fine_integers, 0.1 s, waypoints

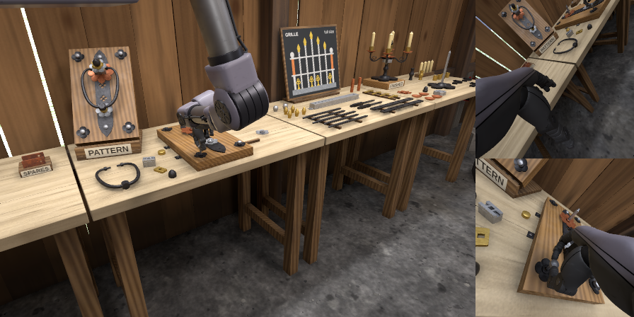R 401 -395 886, 6 -3 -100, 97 -24 6, 5, tips 15 31 108, 22 58 110, 5 45 63, -12 43 55, -28 40 51. L 160 220 974, 0 0 -100, -88 48 0, 96, tips 15 12 123, 26 -105 124, 5 -106 125, -16 -106 122, -40 -102 103. Base. Camera -537 14 1323, 77 -47 -43, -53 -85 -3
40089,-39483,88623,24294,18940,389,481,1497,3140,10828,2182,5765,11000,500,4478,6270,-1176,4264,5529,-2776,4022,5085,16001,21982,97351,-16019,27009,-5,9600,1502,1198,12309,2592,-10543,12444,500,-10619,12530,-1611,-10632,12169,-3972,-10202,10319,0,0,0

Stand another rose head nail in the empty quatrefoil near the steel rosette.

40072,-39374,87908,24336,18968,509,0,2032,5231,9710,2085,3783,9658,500,4458,6332,-1154,4182,5589,-2755,4029,5079,15990,21981,97421,-16132,26945,13,9600,1500,1194,12310,2592,-10540,12445,500,-10616,12531,-1612,-10632,12169,-3972,-10200,10319,65,-19,1
